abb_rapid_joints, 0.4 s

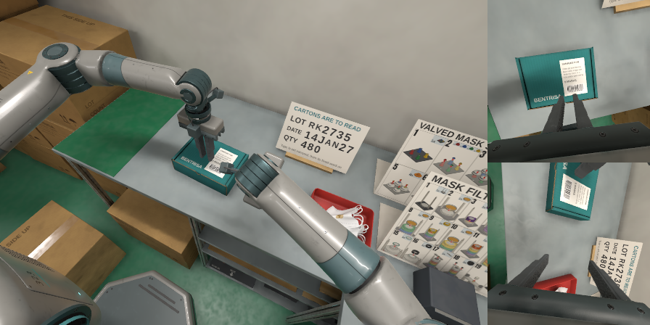R joints 104 60 -94 131 70 -81 -18, 586 -289 168, 53 1 -85, 85 1 53, 100. L joints 99 10 -91 88 99 -87 79, 599 -59 139, 1 -7 -100, 1 -100 7, 22. Torso joints 656. Base. Camera 213 -359 750, 55 23 -80, 47 -88 7
T_ROB_R: MoveAbsJ [103.5,60.4,-94.1,131.3,69.5,-80.8,-17.7], vmax, fine, tool0;
T_ROB_R: g_MoveTo 99.8;
T_ROB_L: MoveAbsJ [98.9,10.3,-90.6,88.4,99.0,-87.1,78.7], vmax, fine, tool0;
T_ROB_L: g_MoveTo 21.5;
Set_torso [656.3];
Set_base [0.0,0.0,0.0];

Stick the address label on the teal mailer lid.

T_ROB_R: MoveAbsJ [103.5,60.5,-94.1,131.3,69.5,-80.7,-17.8], vmax, fine, tool0;
T_ROB_L: MoveAbsJ [101.4,16.2,-88.3,93.8,101.8,-90.1,78.7], vmax, fine, tool0;
T_ROB_L: g_MoveTo 91.3;
Set_base [0.0,0.1,0.0];
